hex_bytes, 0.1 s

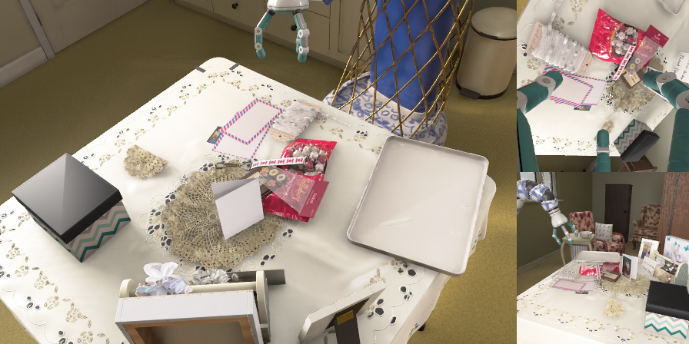R 11 640 953, -6 91 -41, -50 -38 -78, 103, tips 0 -60 147, 51 30 147, -51 30 147. Camera 870, -7 74 67, 100 9 0

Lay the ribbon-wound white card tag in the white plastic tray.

7F48008087AD7F78DD453800800800800800800800800800
